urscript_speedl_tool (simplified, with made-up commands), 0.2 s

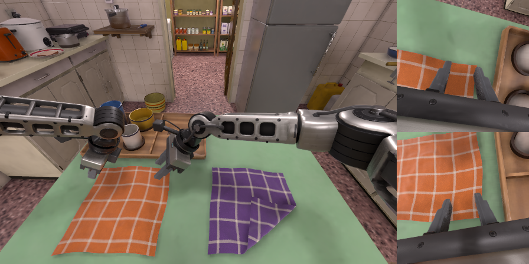R -120 398 278, -64 76 -8, -13 0 99, 42. L -313 398 280, -52 86 1, 2 0 100, 42. Base. Camera 452, 0 67 75, 100 0 0

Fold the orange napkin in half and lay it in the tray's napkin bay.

right: speedl(in_tool([-0.077, -0.001, 0.092, -0.06, 0.00, 0.06]), a=5)
right: rq_move(158)
left: speedl(in_tool([-0.064, 0.000, 0.107, 0.02, 0.03, -0.01]), a=5)
left: rq_move(158)
set_base([0.000, 0.000, 0.00])
